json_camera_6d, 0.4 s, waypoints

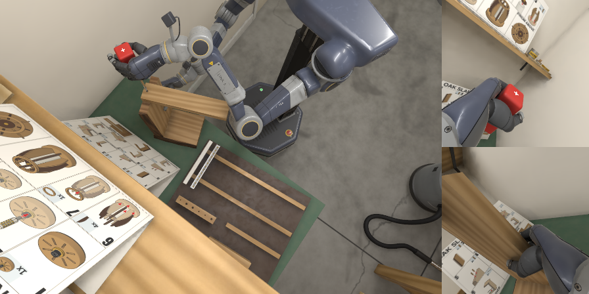R -249 -166 1168, -23 97 1, -97 -23 5, 22, tips 15 26 125, 21 63 125, 4 63 125, -13 63 121, -28 63 109. L -288 -254 777, -87 -36 33, 44 -87 22, 11, tips 15 -27 123, 22 -60 124, 4 -47 122, -13 -53 121, -28 -69 108. Base. Camera 2103, 0 -24 -97
{"right": {"position": [-0.249, -0.166, 1.168], "rotation": [-0.054, -0.001, -0.999, -0.972, -0.230, 0.053], "gripper": 0.022, "thumb": [0.015, 0.026, 0.125], "index": [0.021, 0.063, 0.125], "middle": [0.004, 0.063, 0.125], "ring": [-0.013, 0.063, 0.121], "little": [-0.028, 0.063, 0.109]}, "left": {"position": [-0.288, -0.254, 0.777], "rotation": [-0.211, -0.333, -0.919, 0.436, -0.873, 0.217], "gripper": 0.011, "thumb": [0.015, -0.027, 0.123], "index": [0.022, -0.060, 0.124], "middle": [0.004, -0.047, 0.122], "ring": [-0.013, -0.053, 0.121], "little": [-0.028, -0.069, 0.108]}, "base": [0.000, 0.000, 0.000]}

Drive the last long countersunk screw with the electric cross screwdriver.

{"right": {"position": [-0.249, -0.167, 1.168], "rotation": [-0.059, 0.000, -0.998, -0.970, -0.235, 0.058], "gripper": 0.007, "thumb": [0.019, 0.060, 0.112], "index": [0.020, 0.046, 0.119], "middle": [0.004, 0.054, 0.121], "ring": [-0.012, 0.059, 0.120], "little": [-0.027, 0.061, 0.109]}, "left": {"position": [-0.287, -0.254, 0.782], "rotation": [-0.214, -0.335, -0.917, 0.437, -0.873, 0.217], "gripper": 0.000, "thumb": [0.016, -0.050, 0.117], "index": [0.022, -0.052, 0.122], "middle": [0.005, -0.045, 0.122], "ring": [-0.012, -0.051, 0.120], "little": [-0.027, -0.068, 0.108]}, "base": [0.000, 0.000, 0.000]}
